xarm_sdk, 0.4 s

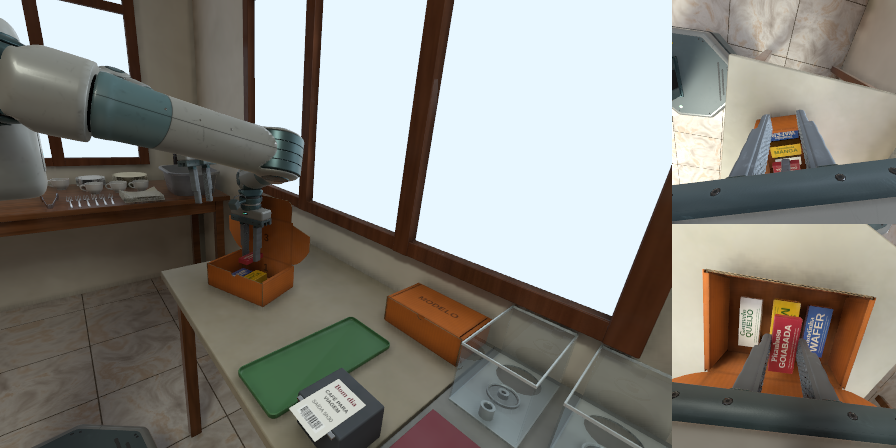R 600 -39 111, 0 0 -100, -27 96 0, 35. L 558 202 257, 3 -14 -99, 96 27 -1, 35. Base. Camera 72 -896 556, 70 64 -31, 69 -72 7
right.set_servo_cartesian([599.9, -39.5, 111.3, 179.9, 0.2, -164.2])
right.set_gripper_position(235)
left.set_servo_cartesian([557.9, 201.6, 256.8, -179.7, 8.3, 105.8])
left.set_gripper_position(235)
base.move(0.0, 0.0, 0.0)

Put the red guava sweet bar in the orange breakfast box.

right.set_servo_cartesian([600.1, -41.7, 74.1, 179.9, 0.1, -164.2])
right.set_gripper_position(209)
left.set_servo_cartesian([558.0, 201.7, 256.7, -179.7, 8.2, 105.7])
base.move(0.0, -0.1, 0.0)
